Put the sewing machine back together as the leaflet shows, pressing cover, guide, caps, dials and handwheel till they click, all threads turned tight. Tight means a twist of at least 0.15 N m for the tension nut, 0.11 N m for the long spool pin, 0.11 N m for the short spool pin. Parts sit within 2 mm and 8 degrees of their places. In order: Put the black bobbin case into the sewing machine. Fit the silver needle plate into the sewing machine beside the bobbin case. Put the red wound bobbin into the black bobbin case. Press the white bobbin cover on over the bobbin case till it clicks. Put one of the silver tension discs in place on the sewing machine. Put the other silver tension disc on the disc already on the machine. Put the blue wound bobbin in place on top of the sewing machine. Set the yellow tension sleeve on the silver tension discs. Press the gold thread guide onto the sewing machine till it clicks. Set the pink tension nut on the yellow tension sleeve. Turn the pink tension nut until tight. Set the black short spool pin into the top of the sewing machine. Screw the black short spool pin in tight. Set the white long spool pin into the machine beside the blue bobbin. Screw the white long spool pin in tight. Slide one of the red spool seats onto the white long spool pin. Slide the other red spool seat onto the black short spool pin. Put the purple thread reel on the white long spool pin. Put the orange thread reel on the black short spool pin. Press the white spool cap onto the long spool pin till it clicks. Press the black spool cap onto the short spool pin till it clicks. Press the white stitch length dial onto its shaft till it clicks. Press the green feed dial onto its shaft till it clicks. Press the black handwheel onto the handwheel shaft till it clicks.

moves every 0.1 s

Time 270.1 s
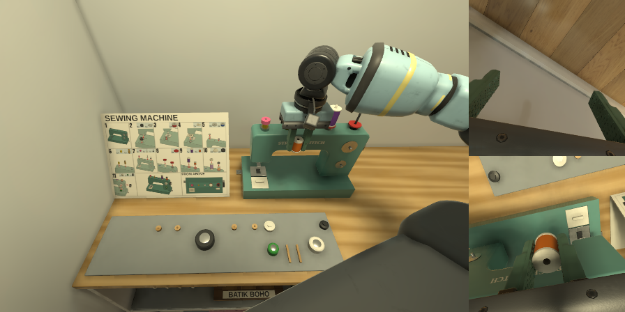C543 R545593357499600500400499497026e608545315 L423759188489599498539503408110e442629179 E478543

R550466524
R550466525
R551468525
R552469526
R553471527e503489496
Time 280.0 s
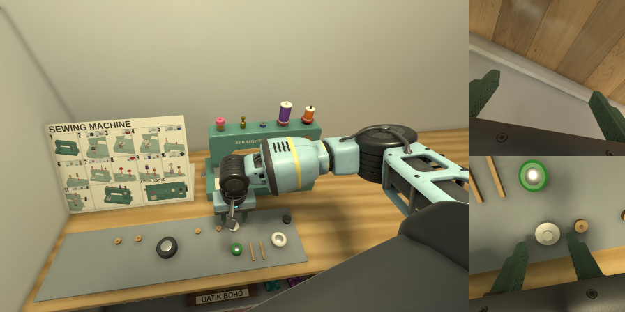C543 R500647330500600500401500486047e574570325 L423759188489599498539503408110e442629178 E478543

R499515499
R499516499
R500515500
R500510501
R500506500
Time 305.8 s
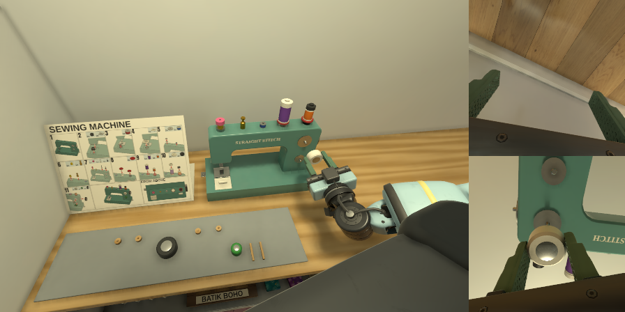C543 R560608363486501599407534486042e628561294 L423759188489599498539503408110e442629179 E478543

R499500504501500500500
R499500509e496499506
R498500514
R497499518
R496500520
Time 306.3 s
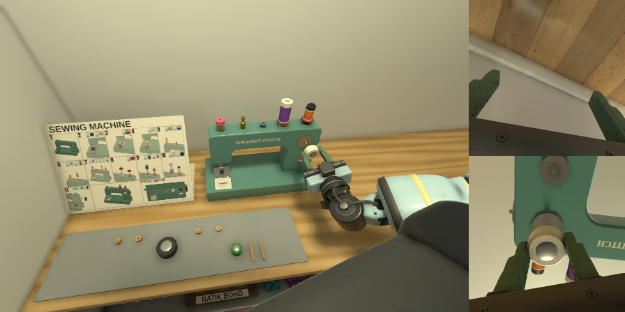C543 R559608370486500599407534487042e626561297 L423759188489599498539503408110e442629178 E478543

R497500520
R497500517
R498500513
R498500509
R499499508
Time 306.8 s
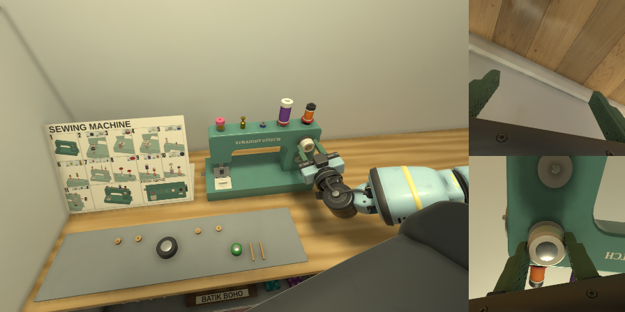C543 R558608377486500599407534487042e623562300 L423759188489599498539503408110e442629178 E478543

R499500507
R499500508
R499500511
R498500513
R498500516
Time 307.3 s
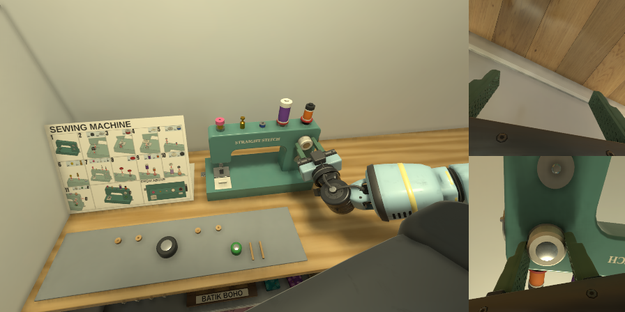C543 R557608381486500599407534486042e622563302 L423759189489599498539503408110e442629180 E478543

R498500518
hold
hold
hold
R498500511
R499500507e497498504
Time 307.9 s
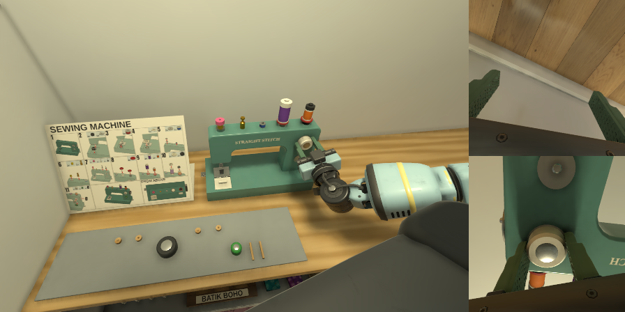C543 R558608381486500599407534487042e622563302 L423759189489599498539503408110e441629179 E478543

R499500503
R499500499
R499500499
hold
hold
hold
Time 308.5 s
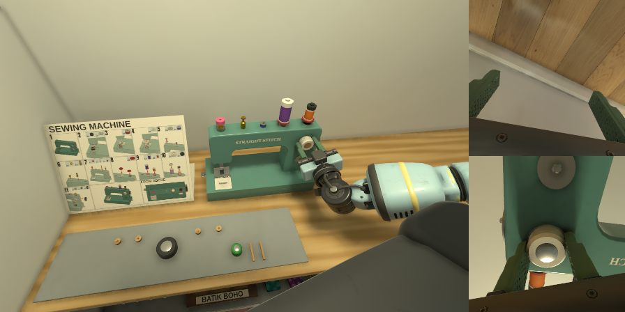C543 R558608380486500599407534487042e622562301 L423759188489599498539503408110e442629177 E478543

R499500500
hold
R499500500501500500511
hold
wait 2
R501500499
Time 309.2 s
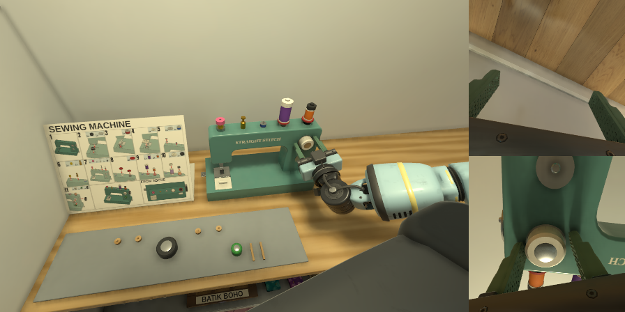C543 R558608380486499599407534487053e622562301 L423759188489599498539503408110e442629178 E478543

R501500494
R501500487499500500500
R499503479497500499500
R495506472493499498492
R484512469486498496500
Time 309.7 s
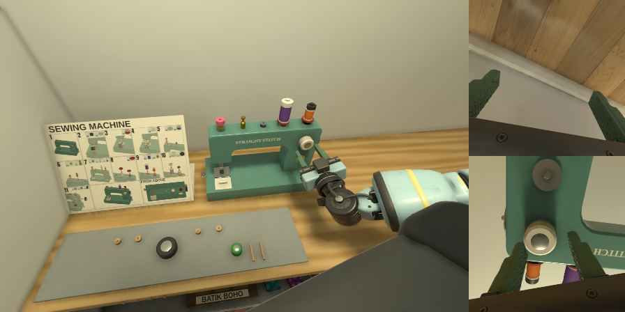C543 R556610370485507599408535483046e625561298 L423759188489599498539503408110e442629178 E478543

R474518468479496494500
R467522468475495492500e493496509
R465524467473495492500e487497515
R465524466472496492500e482498519
R466524464472496491500e477500522
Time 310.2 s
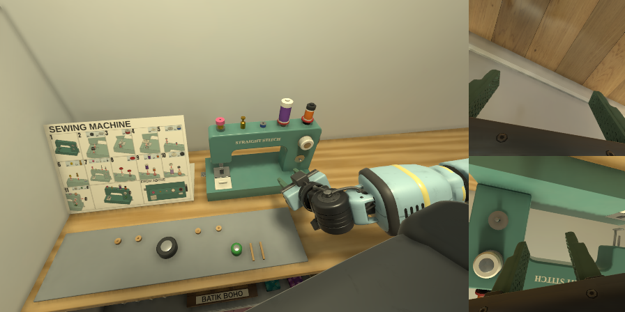C543 R539622352482553583415534460045e620561304 L423759188489599498539503408110e442629178 E478543

R466523464472495491500e472499525
R465525463471495492500e467500527
R466523463471496492500e463499527
R467522462471496491500
R467520462471496491500
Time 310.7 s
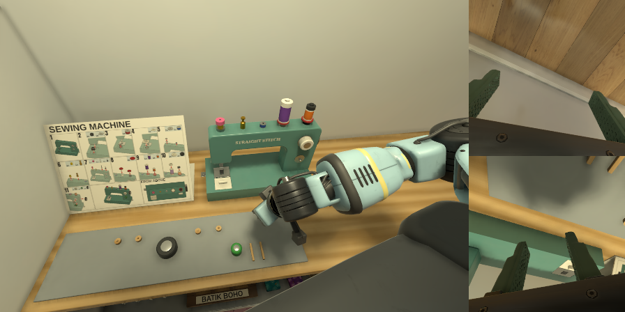C543 R521634332489589544424521438045e602561317 L423759188489599498539503408110e442629178 E478543

R467520462471496491500
R468519462473496492500
R470518464475496493500e459507513
R475514470481497495500
R480510478488498497500
